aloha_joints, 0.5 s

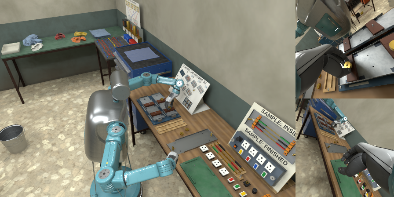R joints 101 106 -74 105 137 -73 -57, 392 -437 191, 15 21 -97, 55 79 26, 22, tips 15 29 124, 22 65 125, 4 65 125. L joints 103 33 -94 60 125 -104 -118, 536 239 64, 1 -2 -100, 84 54 0, 17, tips 14 -31 124, 25 -64 125, 6 -62 124. Torso joints 201. Base. Camera 173 -1203 1198, 10 81 -57, 99 -15 -4
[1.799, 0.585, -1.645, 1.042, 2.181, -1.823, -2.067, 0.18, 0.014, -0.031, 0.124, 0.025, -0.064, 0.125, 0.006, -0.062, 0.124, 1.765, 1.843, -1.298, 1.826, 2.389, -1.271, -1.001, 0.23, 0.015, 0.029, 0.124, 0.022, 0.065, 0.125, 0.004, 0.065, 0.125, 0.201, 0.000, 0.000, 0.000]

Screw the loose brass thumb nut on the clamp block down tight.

[1.888, 0.401, -1.845, 1.033, 1.993, -2.018, -2.767, 0.03, 0.021, -0.062, 0.111, 0.022, -0.047, 0.119, 0.006, -0.049, 0.118, 1.763, 1.843, -1.302, 1.828, 2.390, -1.267, -1.003, 0.23, 0.015, 0.029, 0.124, 0.022, 0.066, 0.125, 0.004, 0.065, 0.125, 0.202, 0.000, 0.000, 0.000]
